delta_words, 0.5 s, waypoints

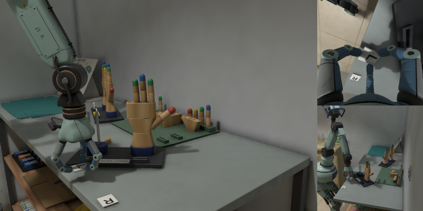R -226 339 729, 1 100 1, 84 -1 54, 42, tips 0 -30 134, 25 14 132, -25 14 132. Base. Camera 372, -1 22 97, 100 3 0

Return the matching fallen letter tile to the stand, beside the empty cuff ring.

R right 26 up 185 away 29 ccw 12 close 14t500501500i496498498m505498498 B500500500
